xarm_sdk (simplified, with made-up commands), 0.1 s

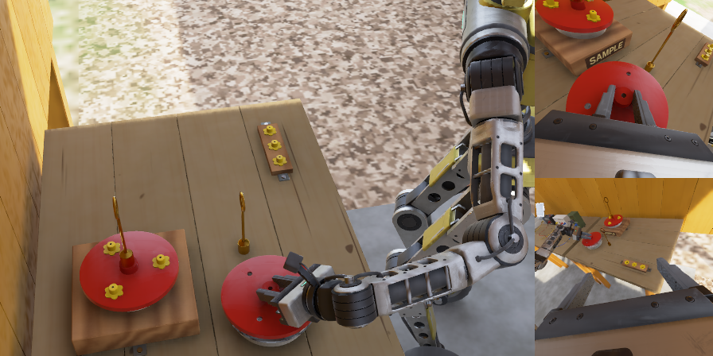R 341 -82 357, 42 78 -47, 87 -49 -4, 110. L 376 594 82, 72 -40 -57, -49 -87 0, 31. Base. Camera 214 1278 1022, 18 -70 -69, -97 -25 0
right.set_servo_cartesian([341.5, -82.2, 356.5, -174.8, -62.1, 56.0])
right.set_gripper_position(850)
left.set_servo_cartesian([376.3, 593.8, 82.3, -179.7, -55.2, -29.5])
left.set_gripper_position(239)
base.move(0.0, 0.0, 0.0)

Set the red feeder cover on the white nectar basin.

right.set_servo_cartesian([341.4, -82.3, 356.5, -174.8, -62.1, 56.0])
left.set_servo_cartesian([376.3, 593.8, 77.2, -179.7, -55.3, -29.5])
left.set_gripper_position(0)
base.move(-0.1, 0.0, 0.0)
